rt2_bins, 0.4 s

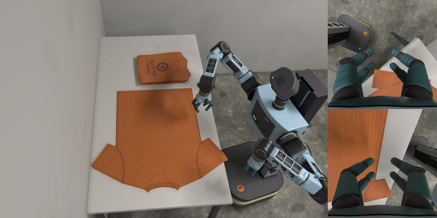R 409 -189 125, -1 0 -100, -100 4 1, 35, tips 19 -26 131, 19 26 131, -19 26 131, -19 -26 131. L 321 255 125, 0 0 -100, 88 47 0, 36, tips 19 26 131, 19 -26 131, -19 -26 131, -19 26 131. Base. Camera 986 738 1492, -21 -57 -79, -95 31 3

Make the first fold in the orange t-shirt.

0 128 130 126 129 127 132 174 128 128 128 128 128 128 128 128 128 128 128 128 127 131 127 128 130 134 173 128 128 128 128 128 128 128 128 128 128 128 128 128 128 128
